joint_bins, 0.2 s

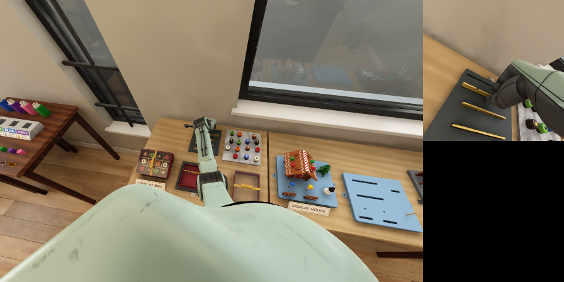R joints -53 30 56 -20 -54 34, 532 525 39, 0 0 -100, 90 43 0, 0, tips 19 46 149, 22 64 151, 8 53 90, -13 48 79. Torso joints 747. Base. Head 44 56. Camera 81 50 915, 40 39 -83, 69 -72 0

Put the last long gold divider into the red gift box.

126 116 159 131 110 123 0 129 133 127 129 123 127 128 127 125 128 128 125 128 128 128 128 128 128
